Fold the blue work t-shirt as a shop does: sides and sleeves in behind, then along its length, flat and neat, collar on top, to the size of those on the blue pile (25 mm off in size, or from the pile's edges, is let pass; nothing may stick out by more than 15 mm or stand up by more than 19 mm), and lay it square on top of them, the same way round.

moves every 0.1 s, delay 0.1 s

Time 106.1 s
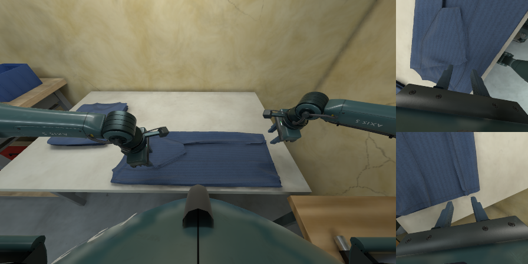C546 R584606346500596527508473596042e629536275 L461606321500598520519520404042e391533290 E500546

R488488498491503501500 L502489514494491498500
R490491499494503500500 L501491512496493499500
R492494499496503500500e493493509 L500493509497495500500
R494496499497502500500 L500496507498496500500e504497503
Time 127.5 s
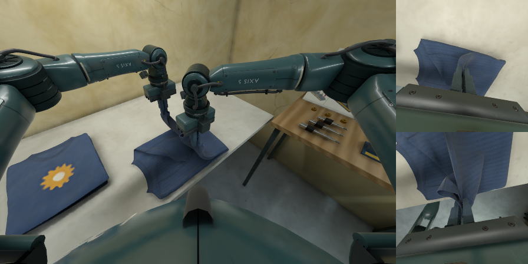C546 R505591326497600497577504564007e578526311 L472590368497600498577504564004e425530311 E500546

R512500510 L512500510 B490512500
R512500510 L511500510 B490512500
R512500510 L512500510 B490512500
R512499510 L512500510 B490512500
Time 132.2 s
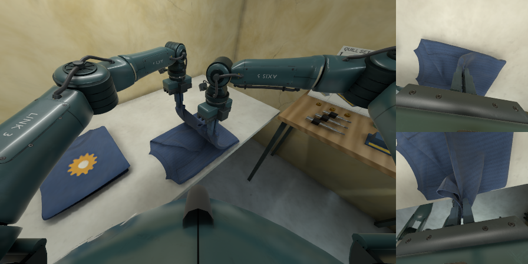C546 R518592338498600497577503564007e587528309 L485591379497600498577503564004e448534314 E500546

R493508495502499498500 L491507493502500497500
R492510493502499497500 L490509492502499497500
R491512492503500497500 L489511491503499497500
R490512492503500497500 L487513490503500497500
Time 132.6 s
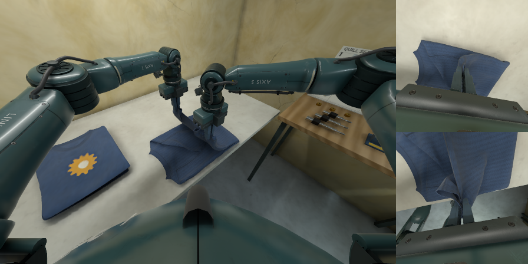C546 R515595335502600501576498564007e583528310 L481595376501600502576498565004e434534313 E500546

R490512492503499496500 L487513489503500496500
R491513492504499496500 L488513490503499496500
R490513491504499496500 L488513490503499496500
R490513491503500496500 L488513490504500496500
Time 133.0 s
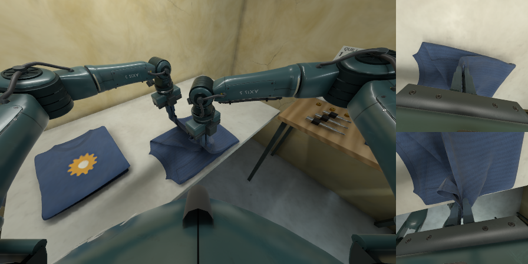C546 R511601331507600507575490565006e577529312 L475600371507600506575491565004e421536310 E500546

R490514491503500496500 L488513490504500495500
R490514491504499496500 L488513490504499495500
R490514492504499496500 L489513490504499496500
R490513492504499496500 L489514491504500496500
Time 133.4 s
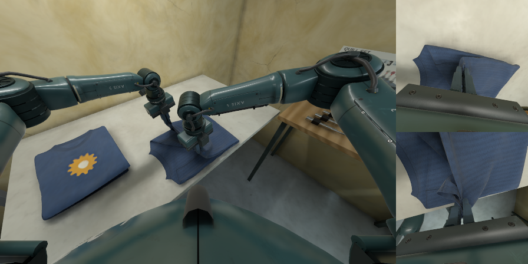C546 R506607328514598512574482565006e569531313 L470606366514598512574482565004e410539305 E500546

R490514491504500495500 L488514491504500495500
R490515491504500495500 L488514491504499495500
R490515491504499495500 L489514491504499495500
R492513492504499496500 L491512492504500496500
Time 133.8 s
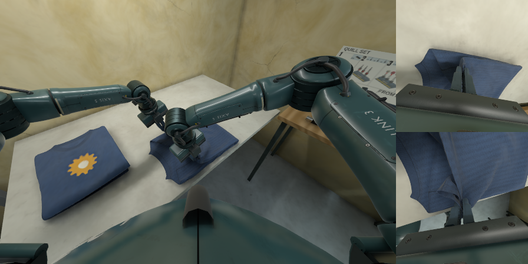C546 R502614324521596518572473564006e559533314 L465613362521596518572472564004e401543299 E500546

R493510494503500497500 L492510494503500497500
R495507496502500498500 L495507496502500497500
R496505496502500498500 L496505497502500498500
R498503498
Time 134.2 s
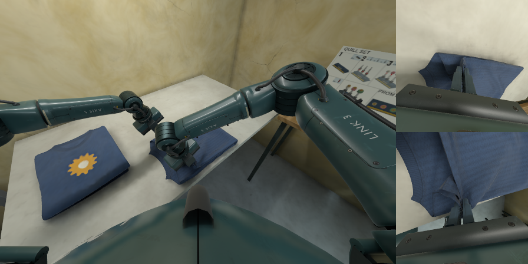C546 R499618321525594522570467563006e553535313 L462616360525594522570466563004e397545296 E500546

hold
hold
hold
L500500500
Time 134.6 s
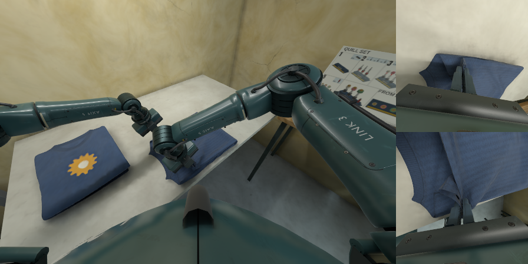C546 R498618321525594523570466563006e552535313 L462617360525594523570466563004e396545295 E500546

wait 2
R499501499500500499500 L499501499501500499500
R498502498501500498500 L498503498502500498500
R497504497502500498500 L496504497502500497500
R496505497503500497500 L495504497503500497500
R495505497503500497500 L496505497503500497500
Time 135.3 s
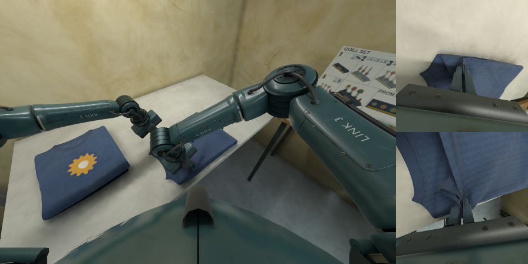C546 R497620320528593525569462562006e548536313 L461618359528593525569462562004e394546293 E500546

R495505496503500497500 L496506496503500497500
R496505496503500496500 L495505497503500497500
R496505497503500496500 L495505497503500496500
R496505498503500498500 L497504497503500497500
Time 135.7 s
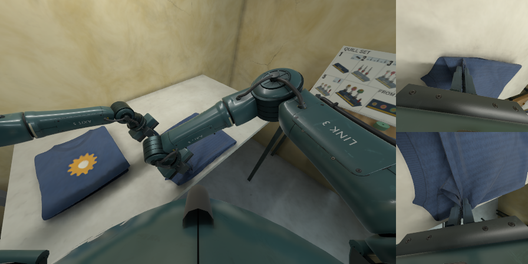C546 R495622319534589530566455560006e542538311 L458621357534589530567455559004e390548289 E500546

R497503498502500499500 L498503498502499498500
hold
R500501499 L499501500
hold
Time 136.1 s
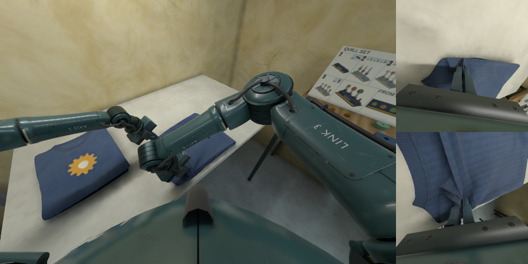C546 R494623318535588532566453559006e540539311 L458622357535588531565453559004e389548288 E500546

R500500500
L500500500
hold
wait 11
R501499500500500499503 L501499500500500500510
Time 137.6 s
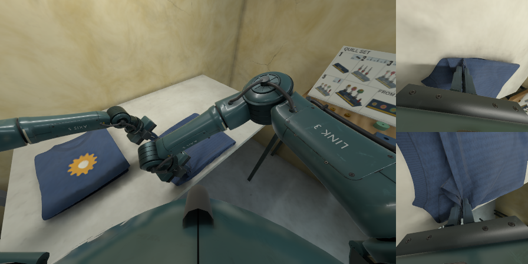C546 R494623318534588531566453559006e540539311 L458622357535588531566453559004e389548288 E500546

R501499501500500499511 L501498501500500500513
R501498502 L502498502
R502498502500500500509 L502498502500500500509
R502498501 L501498501
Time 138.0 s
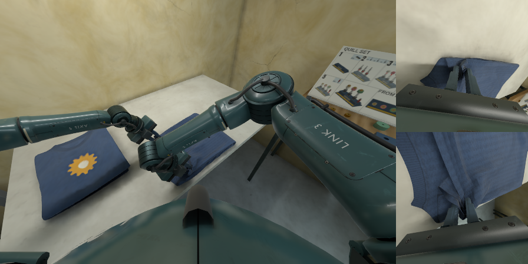C546 R495622319535588531566453559026e541538311 L459621357535588531566453559026e390548288 E500546

R501498501 L501498501
R498499499499500501500 L499499499
R496499496 L496499496499500501500
R493499493498500502500 L492499493498500502500
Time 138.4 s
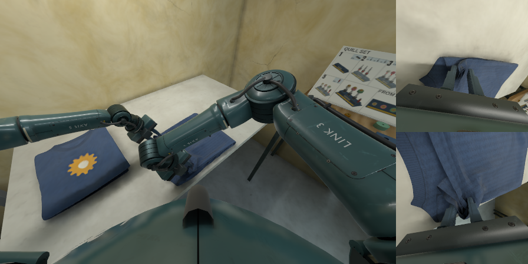C546 R494622318535589531566454559026e541538311 L458620356534589531566454560026e389548288 E500546

R490498491497500503504 L490498491497500503505
R488497489496500505500 L488497489496500505500
R486494487495500506507 L487495488495500506508
R487490488494500507500 L488491489494500506500e499488500
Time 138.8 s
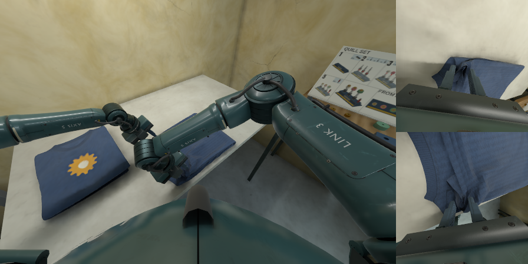C546 R489620313528593525569462562037e541538311 L453619352528593526569462562037e387546286 E500546

R489487490493500508507 L490487491493500507507e500487501
R492485492493500508500 L494484494493500507500e503489505
R495483495493500507505 L497483496494500506505
R498482498494500506500 L500483499494500506500
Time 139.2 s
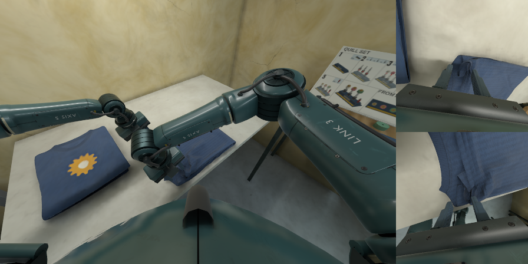C546 R485613310517597515572477565049e546536312 L449612349518597517572475565049e388540287 E500546

R499481500496500505500 L502482502495500506500
R501485501497500503500 L504485504496500504500
R502488501497500502503 L504488504497500503500
R501491501 L503492503
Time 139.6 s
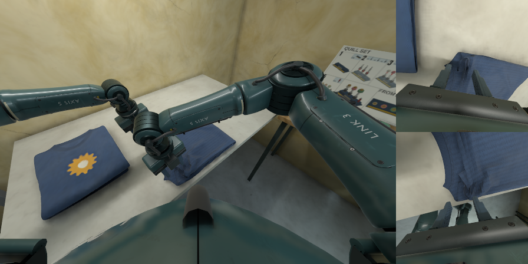C546 R485606310511599510574485566052e551534313 L451605350511599510573485566049e392537292 E500546

R501494501499500501500 L503494503499500501503
hold
hold
hold
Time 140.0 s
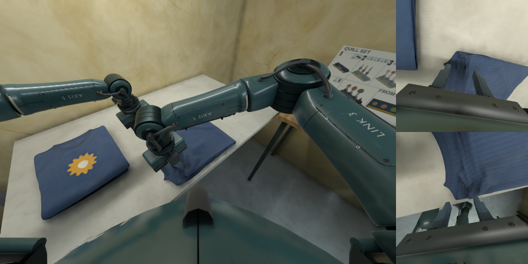C546 R486604310510599509574486566052e553533313 L452603351511599509573486566052e393536293 E500546

hold
R500500501
hold
R500500500
hold
R501500500500500500496 L500500500500500500496e501494501
R502500502 L502500501e503494503
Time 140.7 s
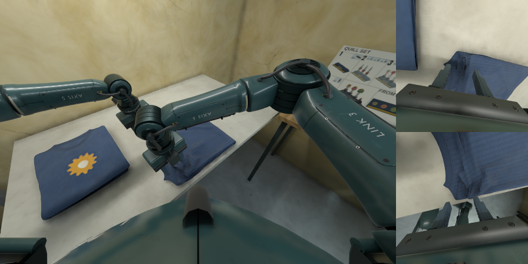C546 R486604310510599509574486566052e553533313 L451604351511599509573486566051e393535293 E500546

R504501504500500501494 L505500504500500501494e506500506
R507502507499500501500 L507502506499500501500e509501508
R510502509499500501491 L509502507498500501491e511501510
R512503511498500502500 L511503509498500502500
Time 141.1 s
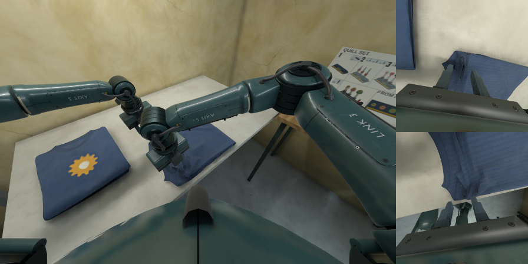C546 R488606313509599508574487566039e556534314 L454605353509599508574487567038e397536296 E500546

R514505513498500503492 L512505510498500503492
R514508513498500503500 L513508510498500503500
R514508512498500502493 L512509510498500502494
R513509512497500503500 L511510508498500503500
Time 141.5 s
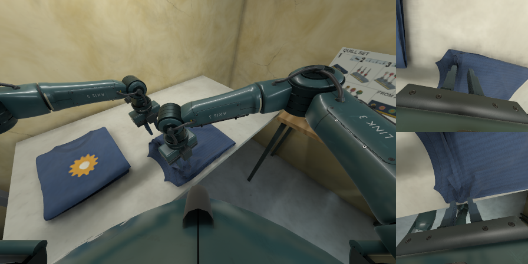C546 R494610318505600505574492567022e565537314 L459609357506600505574493567021e405539302 E500546

R512511512497500503495 L511511507497500503495
R512513511497500503500 L510513507497500503500
R511514509497500503500 L508515506497500503500
R508516506498500503500 L505517504498500503500
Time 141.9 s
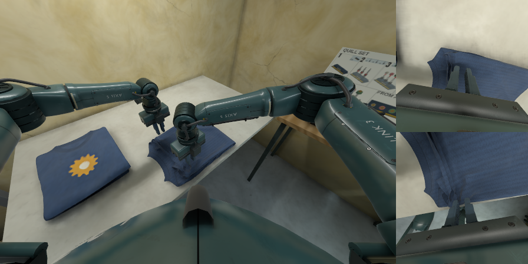C546 R500615323501600500574499567014e572541313 L464614360501600500574499567015e414542307 E500546

R504519503 L503518502
R501518501 L501516501
R500515500500500500500 L500514500500500500500
R500511500500500500497 L500511500
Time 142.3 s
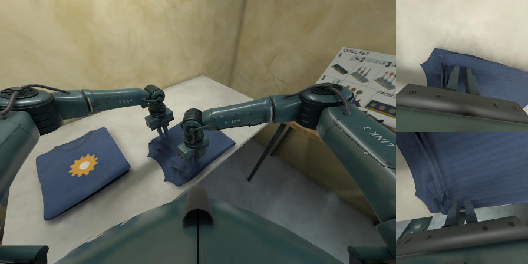C546 R502623324499600499574501567014e573546313 L465622361499600499574502567015e417545308 E500546

R500508500 L500508500
hold
L500500500500500500497
L500500500500500500508
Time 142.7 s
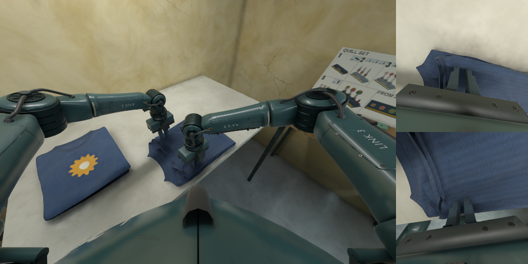C546 R502625324499600499574501567011e572547313 L465624361499600499574502567015e417546308 E500546

R500500500
R500500500500500500503 L500500500
hold
hold
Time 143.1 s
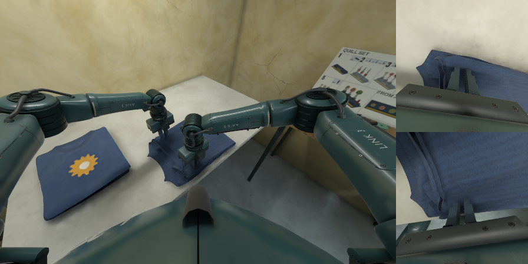C546 R502625324499600499574501567014e572547313 L465624361499600499574502567013e417546308 E500546

R500500500500500500497
hold
hold
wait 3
R500504500 L500504500
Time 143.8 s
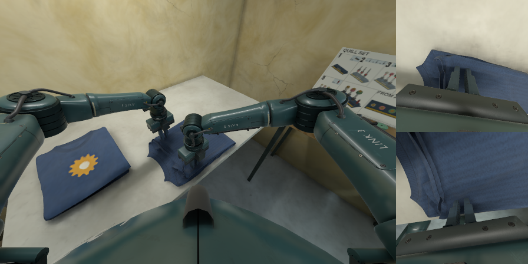C546 R502625324499600499574501567011e572547313 L465624361499600499574502567013e417546308 E500546

R500507500500500500503 L500507500
R500505500 L500505500
R500502500 L500502500
R500501500500500500497
